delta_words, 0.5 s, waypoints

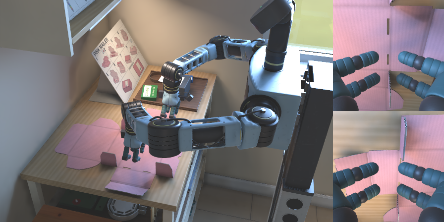R 31 973 1336, -1 100 -3, -26 -3 -97, 24, tips 19 -20 109, 19 20 109, -19 20 109, -19 -20 109. L -103 988 1100, 2 100 5, -25 5 -97, 23, tips 19 20 109, 19 -20 109, -19 -20 109, -19 20 109. Base. Camera 1062, 1 58 82, 100 -1 0

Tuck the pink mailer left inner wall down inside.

R right 7 down 46 near 27 tipaway 2 tipright 1 close 1t500501500i500500500m500500500r500500500 L right 21 down 65 away 77 tipnear 3 tipleft 1t500499500i500500500m500500500r500500501 B500500500
